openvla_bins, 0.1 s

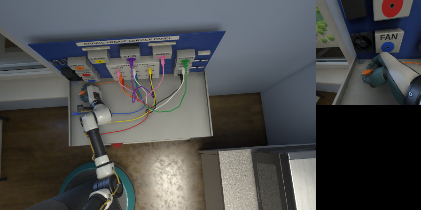R -380 -60 1286, -69 -1 72, 13 -99 10, 11, tips 16 29 124, 15 67 125, 7 43 74, -10 40 66, -22 39 60. Base. Camera 1270, 0 -18 -98

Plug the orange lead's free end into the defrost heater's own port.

128 130 127 125 128 128 33 128 128 128 128 128 128 128 128 128 128 128 128 128 128 128 128 128 128
